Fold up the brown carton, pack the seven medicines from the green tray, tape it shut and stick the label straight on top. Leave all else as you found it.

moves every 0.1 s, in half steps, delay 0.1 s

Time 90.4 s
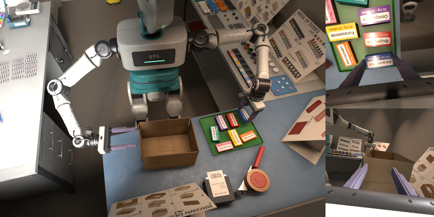C557 R461732359600500510510500400076e361707415 L610757404500600500473500596087e618674477

L413424466500504500500
L398432460
L392436459501504502500
Re500500500 L392436459501504502500e497514402
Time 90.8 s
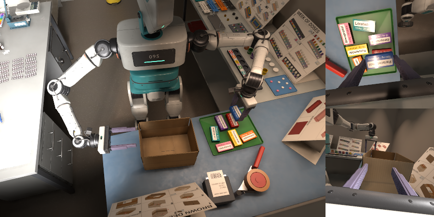C557 R461732359600500510510500400076e361707415 L591740397500600500475501597087e619677469

L392436459500504500500
L394436457500504500500
L392438459501504502500
Re500500500 L392442459501504502500e458468388
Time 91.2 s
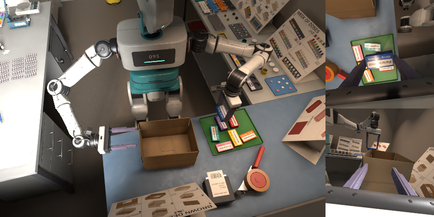C557 R461732359600500510510500400076e361707415 L567726388501600500479500598087e616680446

L388448456500506503500e448436399
L384460454e440438405
L380478455500504500500e430448408
L379492453500504500500e419452413
